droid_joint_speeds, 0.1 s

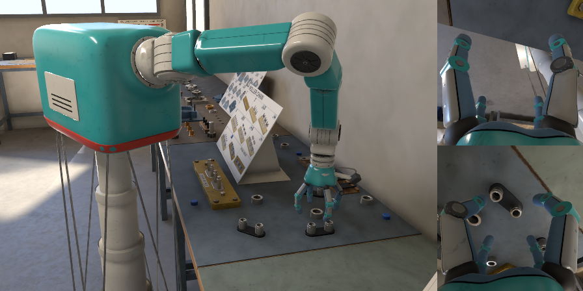R joints 75 91 -121 107 89 -39 -121, 314 -515 76, -1 -1 -100, -85 53 1, 86, tips 0 -50 123, 49 0 123, 0 50 123, -49 0 123. L joints 68 62 -85 129 -107 74 22, 323 228 143, -1 0 -100, 50 -87 -1, 126, tips 0 73 123, 73 0 123, 0 -73 123, -73 0 123. Torso joints 590. Base. Camera -523 -1038 597, 64 69 -34, 74 -68 -1

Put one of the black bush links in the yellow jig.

[-0.05, -0.03, -0.01, -0.05, 0.00, 0.05, -0.02, 0.32, 0.000, 0.000, 0.000, 0.000, 0.000, 0.000, 0.000, 0.000, 0.000, 0.000, 0.000, 0.000, 0.00, 0.01, 0.00, 0.01, -0.01, 0.00, 0.01, 0.00, 0.000, 0.000, 0.000, 0.000, 0.000, 0.000, 0.000, 0.000, 0.000, 0.000, 0.000, 0.000, 0.000, 0.000, 0.000, 0.00]
